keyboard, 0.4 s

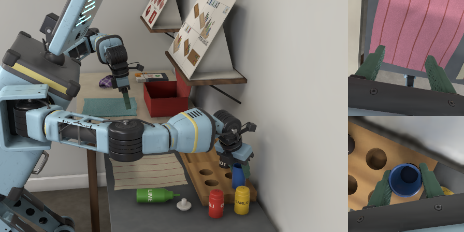R 219 707 1369, 30 90 32, 73 0 -69, 43. L -186 650 1859, 17 98 4, 17 1 -99, 66. Base. Camera 798, 0 35 93, 100 -1 0

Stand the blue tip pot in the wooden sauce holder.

R> f16 x10
